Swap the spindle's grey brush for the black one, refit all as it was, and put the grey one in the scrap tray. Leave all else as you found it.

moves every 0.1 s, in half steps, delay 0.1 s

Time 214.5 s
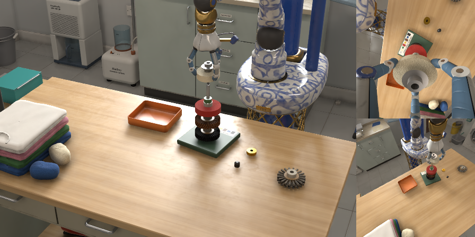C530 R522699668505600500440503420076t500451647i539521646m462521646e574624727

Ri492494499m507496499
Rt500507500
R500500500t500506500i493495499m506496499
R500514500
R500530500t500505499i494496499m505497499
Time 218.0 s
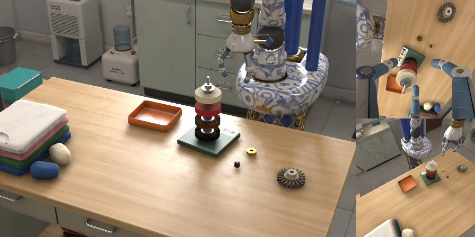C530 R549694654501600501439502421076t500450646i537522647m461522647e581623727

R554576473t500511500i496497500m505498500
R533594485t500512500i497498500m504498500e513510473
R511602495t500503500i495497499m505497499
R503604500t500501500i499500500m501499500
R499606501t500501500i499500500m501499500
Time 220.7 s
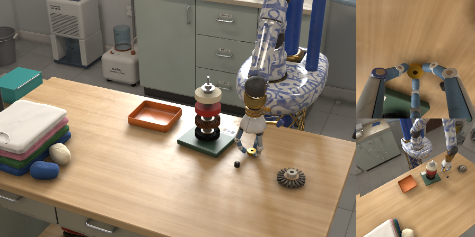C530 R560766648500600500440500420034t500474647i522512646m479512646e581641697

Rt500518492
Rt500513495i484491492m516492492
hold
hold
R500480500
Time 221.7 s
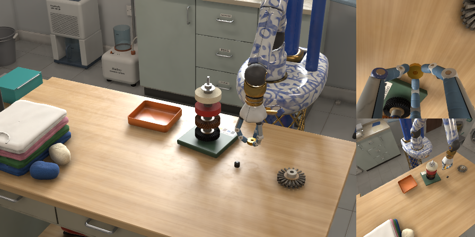C530 R559752649500600500440500420029t500477646i519511645m481510645e582635704

R474400514503432500500t500519491i477486486m523488487
R471402514503412500500
R469402513501404499500t500518491i476486486
R469402513500402500500
R470402515500402500500
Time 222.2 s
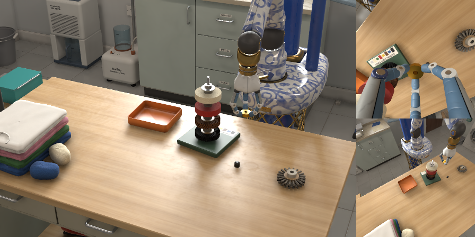C530 R553728652500600500492500400028t500477646i519511645m482510645e578626720

R469404516503402500500
R463406516503402500500
R457410519501402499500
R444424529501404499500
R430440534500404500500
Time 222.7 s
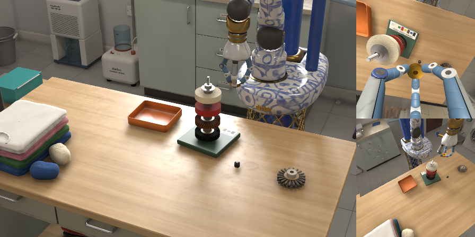C530 R542699657500600500581500441028t500477645i519511645m482510645e576622730

R423462538500402500500
R423482538500400500500
R439494531500402500500
R461498520500406500500
R481500510501422501500
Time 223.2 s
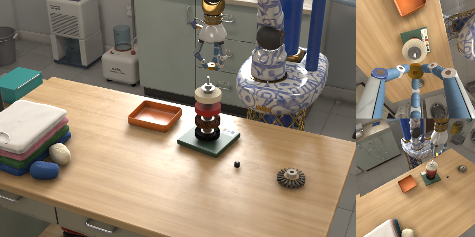C530 R524690667500600499596500528028t500477645i519511645m482510645e572622733

R494500503501444501500
R500500500500470500500i476486485m523489487
hold
R500498500
hold
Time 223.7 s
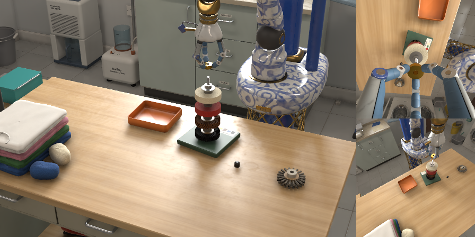C530 R521690668500600500575500566028t500477645i519511645m482511645e570623733

R500502500
R503514500
R504526502
R504534502
R501532501
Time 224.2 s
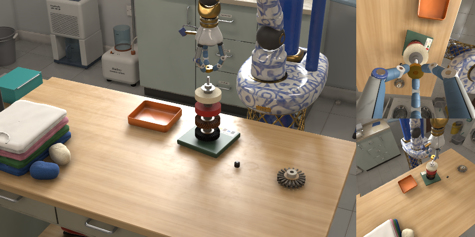C530 R522694668500600500575500566028t500477645i519511645m482511645e570623733

R500518500
hold
hold
R501500501
R500504500
R500508500
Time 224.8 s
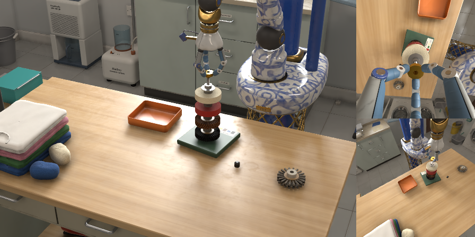C530 R522698669500600500575500566028t500477645i519511645m482511645e570623733

R500510500
R500510500
R500512500
R500512500
R500510500
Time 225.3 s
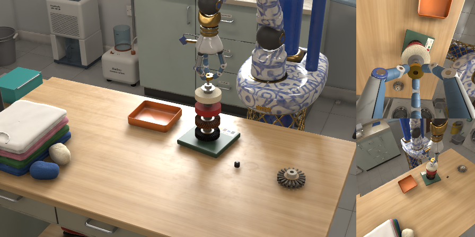C530 R522701668500600500575500566028t500477645i519511645m482511645e570623732

R500510503
R500510503
R500510500
R500512500e504500493
R500512500
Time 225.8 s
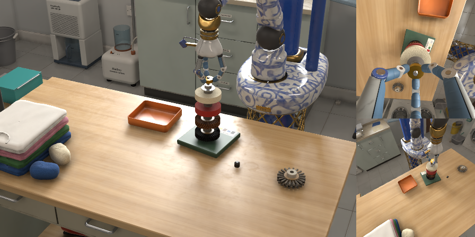C530 R522704669500600500575500566028t500477645i519511645m482511645e570623732

R500510500
R500498500
hold
hold
hold
Rt500517492i475486484m523490487
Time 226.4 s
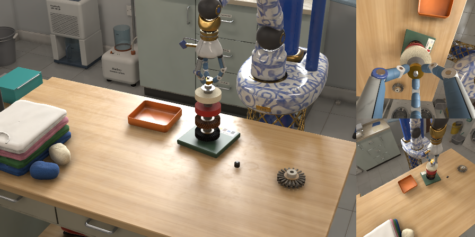C530 R522705669500600500575500566028t500478645i519511645m482511645e570623731

hold
R501500501500512500500t500518491i473485483m525489485
R501500501500538500500t500519491m525488485
R500500500500566500500
R501500501500592500500i472485482
R501500501500606500500
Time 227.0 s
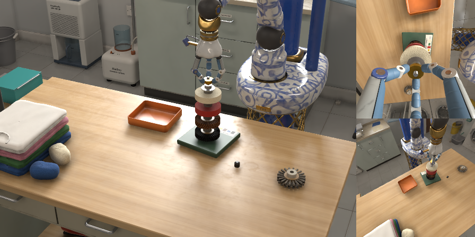C530 R522705668500600500594500535028t500477645i519511645m482511645e571623731

R501500501500610500500
R501500501501612501500
R501500501500612500500
R503500503500610500500
R503500503500612500500
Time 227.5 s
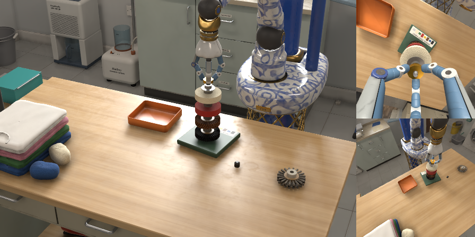C530 R522705668500600500578500437028t500477645i519511645m482511645e572623730

R504500502500610500500
R504500502500610500500
R504500502500612500500
R504500502500612500500
R504500502500610500500
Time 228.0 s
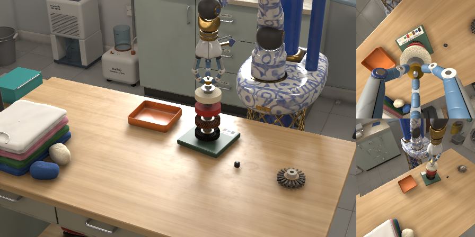C530 R521705669499600500485500401028t500478645i519511645m482511645e573623729

R506500500500610500500
R506500500500612500500
R504500499500612500500
R504500499500612500500
R504500499500610500500
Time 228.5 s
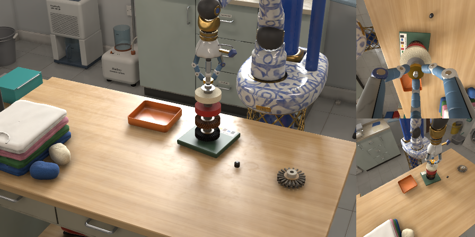C530 R521705669500600500407500463028t500478645i519512645m482511645e575623727

R504500499500610500500
R504500499499610501500
R503500497499612501500
R503500497500610500500
R501500499500612500500e514504486
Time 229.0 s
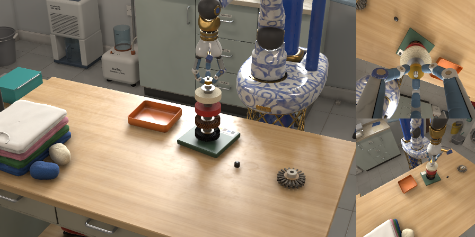C530 R522705669500600500421500561028t500478645i519512645m482512645e576623726

R501500499500612500500
R501500499501610501500
R501500499501612501500
R501500499500600500500t500509497i485492493m514493494
R500500500500580500500t500501500i499500500m501500500
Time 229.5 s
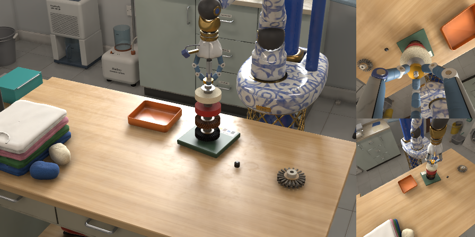C530 R522705669500600500512500599028t500478645i520511645m482512645e580624723

Rt500499500i500501500m499500500
R500500500500486500500t500499500i501501500m499501500
R500502500500440500500t500498499m498501499
R500500500500408500500i501500500m499501500
R500500500500394500500
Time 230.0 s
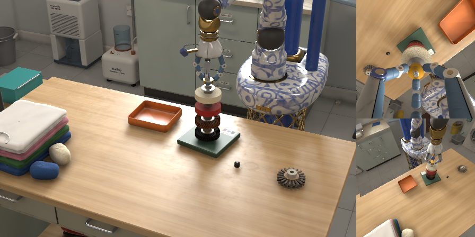C530 R522705669500600500508500600034t500475645i522513646m480513645e580625723

R500500500500390500500i500499499
R500500500499388499500
R500498500499388499500t500500501m498501500
R500498500500390500500
R500500500501390499500
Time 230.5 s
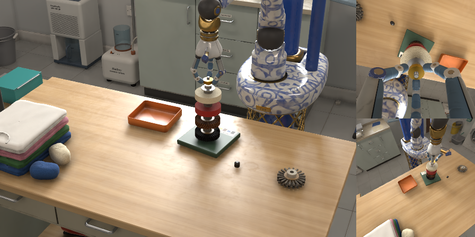C530 R522705669500600500425500566036t500474645i523513645m479514646e577624726

R500500500501390499500t500499500i501501501m498500500
R500500500500388500500t500498500i502501501
R500498500499388499500m498500501
R499498501500390497500t500498501
R499500501501390499500
